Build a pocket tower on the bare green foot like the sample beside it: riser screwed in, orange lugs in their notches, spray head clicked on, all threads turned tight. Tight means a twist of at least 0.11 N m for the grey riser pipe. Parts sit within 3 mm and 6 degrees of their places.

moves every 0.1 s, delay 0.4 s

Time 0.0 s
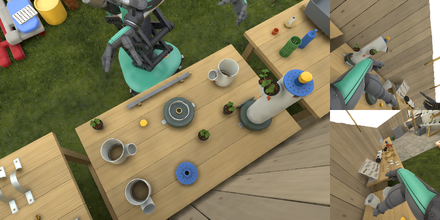C571 R466668350521540411402503479096t515488623i521606624m504606625r487607622l472604602e404630421 L578693435429485431430498572096t515512623i521394624m504394625r487393622l472396602e555747545

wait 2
Li501500500r500511501l500502501
Li502500500m501500500r500542494l502524507
Li502500500m502500500r502563467l506554496
Lr503549448l507560468
Lr502521458l504536455
Ll501510466
Ll500500487
Lr500500498
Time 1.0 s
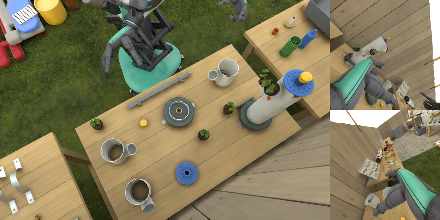C571 R466668350521540411402503479096t515488623i521606624m504606625r487607622l472604602e404630421 L578693435429485431430498572096t515512623i523395624m505394625r489451601l476440605e555747545

R497498493500497500500e491508497 Lr500500498l501500498
R493496482501493500500e478521492 Lr500500498
R487495469502489501500e465538486 Lr500500498
R484495458503485501500e463544491 Ll500499499
R484497451502482502500
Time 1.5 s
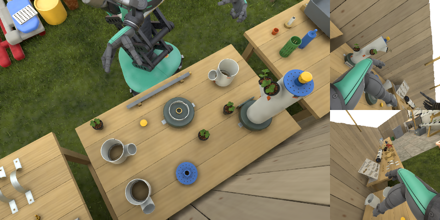C571 R466668350521540411402503478096t515488623i521606624m504606625r487607622l472604602e404630421 L578693435429485431430498572096t515512623i523394624m506394625r490461569l478462563e555747545

R485498448502481502500 Lr500499499l500499499
R487502447502481502500
R489508445502482502500
R492515444501482501500
R495519445501483501500
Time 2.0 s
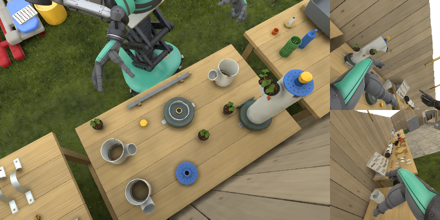C571 R460666331541544420411503455096t515488623i521606624m504606625r487607622l472604602e389646417 L578693435429485431430498572096t515512623i523394624m506394625r490461567l479461560e555747545

R498524448500485501500
R501528451500486501500
R504532453500487501500
R506535455500489501500
R510539459500490501500
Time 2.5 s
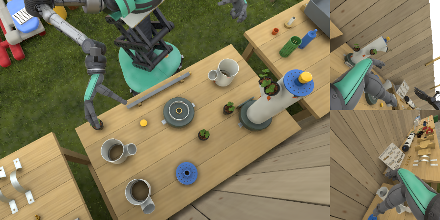C571 R457673305563548439429503429096t515488623i521606624m504606625r487607622l472604602e385656414 L578693435429485431430498572096t515512623i523394624m506394625r490460567l479461560e555747545

R516541465500490501500
R524540478500491501500
R533536495500492501500
R538529513500494502500
R540520528501496502500
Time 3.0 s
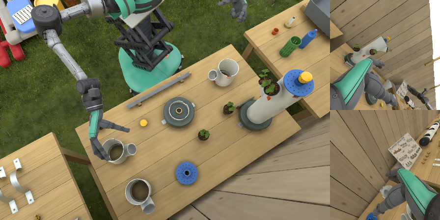C571 R461691283574550455447502415096t515488623i521606624m504606625r487607622l472604602e391666398 L578693435429485431430498572096t515512623i523394624m506394625r490460567l479461560e555747545

R539512537501498502500
R537507542501499502500
R535504544501499503500
R533502546501500502500
R532500547501501502500
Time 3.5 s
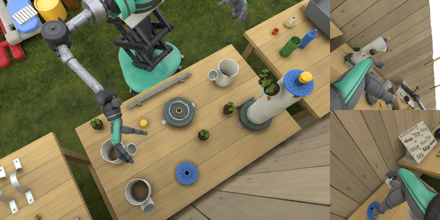C571 R481707289577553464457502410096t515488623i521606624m504606625r487607622l472604602e396677390 L578693435429485431430498572096t515512623i523394624m506394625r490460567l479461560e555747545

R532499547501501502500
R531498546501501502500
R529498544
R524498537501501501500
R517498527
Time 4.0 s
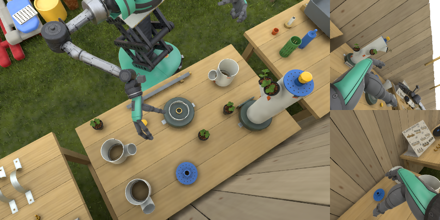C571 R496708310575556464456501410096t515488623i521606624m504606625r487607622l472604602e396678390 L578693435429485431430498572096t515512623i523394624m506394625r490460567l479461560e555747545

R510499516501500501500
hold
R501500502
R500500500
hold
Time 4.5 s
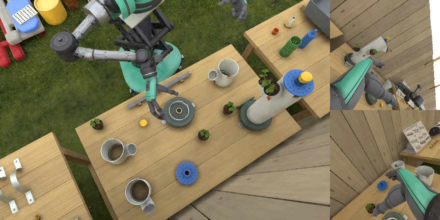C571 R508707328573558463454501411096t515488623i521606624m504606625r487607622l472604602e402688384 L578693435429485431430498572096t515512623i523394624m506394625r490460567l479461560e555747545

B499498500
B497492499
L499499500 B494482498
B491473497
B487466497
B485460496
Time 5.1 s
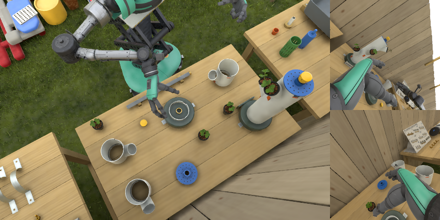C571 R509707329573558464454501411096t515488623i521606624m504606625r487607622l472604602e402689384 L578693435429485431430498572096t515512623i523394624m506394625r490460567l479461560e555747545

B483455496
B483451495
B482450495
B482450495
B483453495
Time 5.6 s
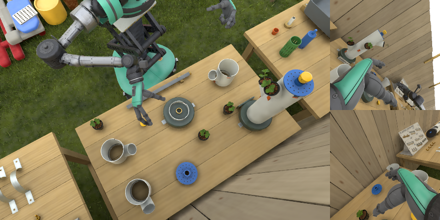C571 R489707319572558462453501412096t515488623i521606624m504606625r487607622l472604602e383689375 L560693425428485432431498573096t515512623i523394624m506394625r490460566l479461560e538747535

B484456496
B486462496
B488468497
B491476497
B495484498
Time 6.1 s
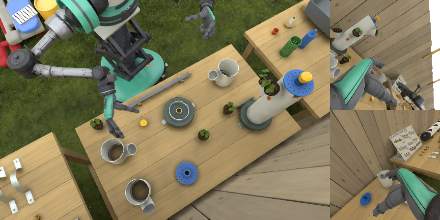C571 R465707307572558462452501412096t515488623i521606624m504606625r487607622l472604602e363689366 L537692412427485433433498574096t515512623i523394624m506394625r490460566l479461560e519747524

hold
hold
hold
hold
hold
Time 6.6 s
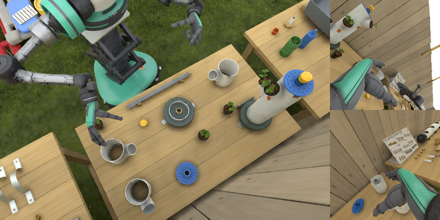C571 R450707301571558461451501413096t515488623i521606624m504606625r487607622l472604602e346689360 L523692404427485434433498574096t515512623i523394624m506394625r490460566l479461560e505747515

hold
hold
hold
L501496497499497497500t500497501i500506501m500503500
L502493492498494493500t500492501i500511501m500508500
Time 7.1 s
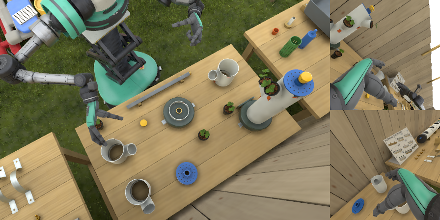C571 R451707301571558461451501413096t515488623i521606624m504606625r487607622l472604602e347689360 L524693405427485434433498574096t515512623i523394624m506394625r490460566l479461560e506747515

L503489487497491489500t500488501i500514501m500512500
L505487484496489487500t500488500i501512500m500512500
L505485483496488485500t500489500i501511500m500512500
L505484482496487485500t500488500i500509500m500512500
L505484482497487484500t500493500i500504500m500505500
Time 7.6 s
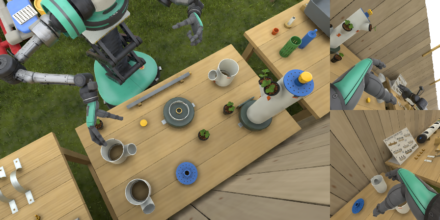C571 R451707301571558461451501413096t515488623i521606624m504606625r487607622l472604602e347689360 L525691402429488430429504571089t515506624i523404626m506400625r490460566l479461560e506747515

L505484482498488484500t500495500i500503500m500505500
L505484482499489484500t500496500i500503500r500500499
L505484481499489484500t501483498i499509499m500509498r500500497l500500498
L505485481500489483500t500498500i500501500m500501500r500500499l500500499
L505486482501489483500t500504500i500497500r500500501
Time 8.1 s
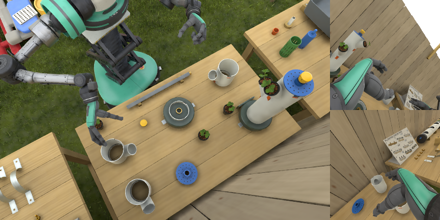C571 R451707301571558461451501413096t515488623i521606624m504606625r487607622l472604602e347689360 L528684393444500417421528554058t515490624i524418626m506416625r490460567l479461560e511745508

L504487483502489483500l500500501
L504488483502489483500
L504488484503490483500t500501500
L503490484504490483500
L502491486504490483500
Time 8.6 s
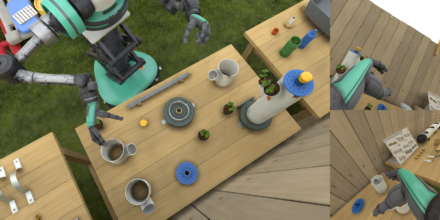C571 R451707301571558461451501413096t515488623i521606624m504606625r487607622l472604602e347689360 L531676383463514408424552539050t515485624i524420625m506419625r490460566l478461559e515743497

L502493486505491483500
L502494487506491483500
L502495488507492483500
L501497490508492484500
L500500491509492484500
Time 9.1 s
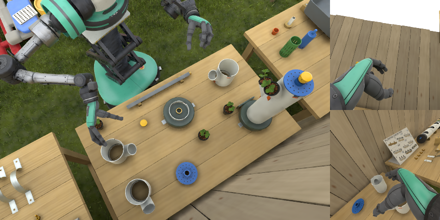C571 R451707301571558461451501413096t515488623i521606624m504606625r487607622l472604602e347689360 L534671375486527405436571530053t515487624i524419625m506419625r490460566l478461560e517740486

L499503493510492485500
L498505494511492485500
L497508497512493486500
L496512499513494486500
L495517502514494487500
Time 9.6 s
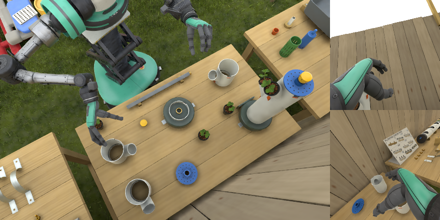C571 R451707301571558461451501413096t515488623i521606624m504606625r487607622l472604602e347689360 L535671369510541409455583532053t515487624i524419625m506419625r490460566l478461560e521734480

L492522504515493488500
L488528505516493490500
L484533505517493491500
L480539505517493492500
L476544504517493493500
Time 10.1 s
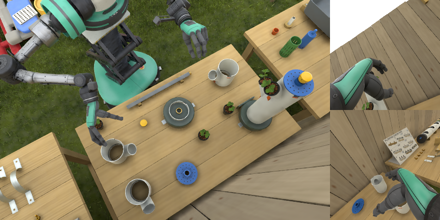C571 R451707301571558461451501413096t515488623i521606624m504606625r487607622l472604602e347689360 L534677369532554422470584546053t515487624i524419625m506419625r490460566l478461560e524730479

L472548504516493495500e491508494
L471548504515493497500
L470548504514494499500
L470549503514494500500
L470549503513494500500
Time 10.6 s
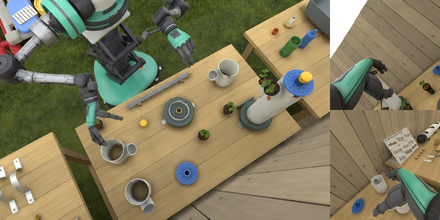C571 R451707301571558461451501413096t515488623i521606624m504606625r487607622l472604602e347689360 L525697372550567446475571565053t515487624i524419625m506419625r490460566l478461560e523732479

L469548503511494501500e482512490
L469548503510494502500
L469548503509494502500
L469548503509495503500
L469547502508495503500
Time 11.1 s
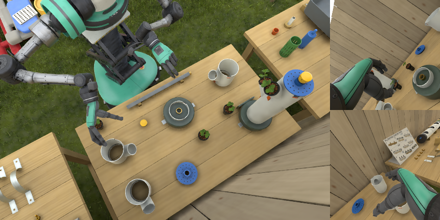C571 R451707301571558461451501413096t515488623i521606624m504606625r487607622l472604602e347689360 L510723375556577469468555577053t515487624i524419625m506419625r490460566l478461560e515738475

L471545502508495503500e478511493
L473542503507495503500e480509494
L479533502505496503500e484507496
L485523502503497503500
L492511501
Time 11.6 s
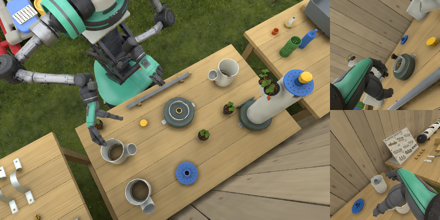C571 R451707301571558461451501413096t515488623i521606624m504606625r487607622l472604602e347689360 L494748376555582486458542581053t515487624i524419625m506419625r490460566l478461560e504745472

L497504500
L500501500
hold
hold
hold
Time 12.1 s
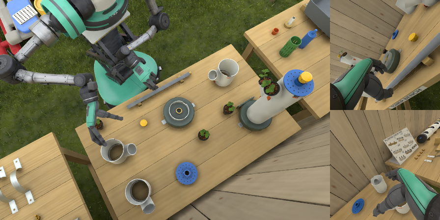C571 R451707301571558461451501413096t515488623i521606624m504606625r487607622l472604602e347689360 L486761378552585494452535581053t515487624i524419625m506419625r490460566l478461560e496748470

L507511498499500500500t500494500i500505500m500505500
L514522496
L517528497499500501500i500505500m500505500
L516525498t500496500i500505500m501505500
L514522498499500500500i500505500m501505500
L511517499t500497500i500505500m500505500
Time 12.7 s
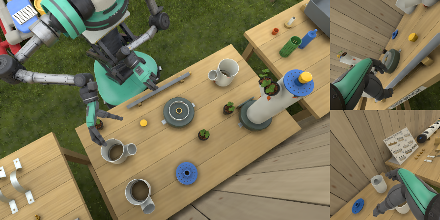C571 R451707301571558461451501413096t515488623i521606624m504606625r487607622l472604602e347689360 L487762377552585494452535581051t515486624i524420625m506420625r490460566l478461560e496749470

L506510500t500496500i500505500m500505500
L502503500i500505500m500505500
Lt500496500i500505500m500505500
Lt500496500i500505500m500505500
Lt499496500i500505500m500505500
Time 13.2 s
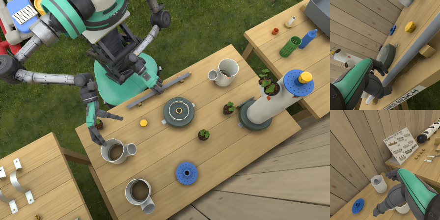C571 R451707301571558461451501413096t515488623i521606624m504606625r487607622l472604602e347689360 L495775376552585493452536580036t515480624i524429625m507429625r490460566l478461560e498750475

Lt499496500i500505500m500505500
Lt500496500i500505500m500500499
Lt500496500i500501500m500499499
Lt500496500
Lt500498500
